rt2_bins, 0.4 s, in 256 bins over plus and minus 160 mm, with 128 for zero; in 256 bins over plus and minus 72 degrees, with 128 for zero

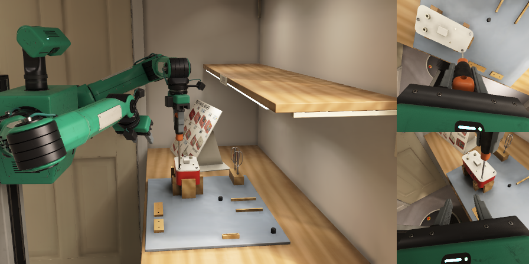R 419 -96 253, 20 74 -64, 96 -27 -1, 46. L 534 18 266, 0 0 -100, 34 -94 0, 33. Base. Camera 595 -1499 577, 0 98 -21, 100 -1 -1

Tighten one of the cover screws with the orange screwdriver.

0 128 128 128 128 128 128 148 128 129 128 129 128 218 202 128 128 128
